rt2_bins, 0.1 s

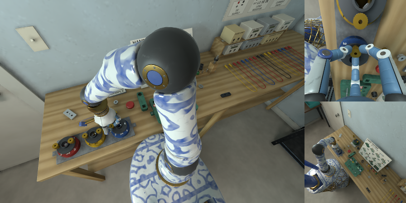R 331 214 81, 1 0 -100, 92 -39 1, 18, tips 0 -16 146, 15 9 147, -15 9 146. Base. Head -22 55. Camera 7 124 675, 53 -21 -82, -37 -93 0

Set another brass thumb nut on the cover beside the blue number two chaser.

0 127 129 128 128 129 85 249 128 128 128 128 128 128 128 128 128 128 128 128 128 128
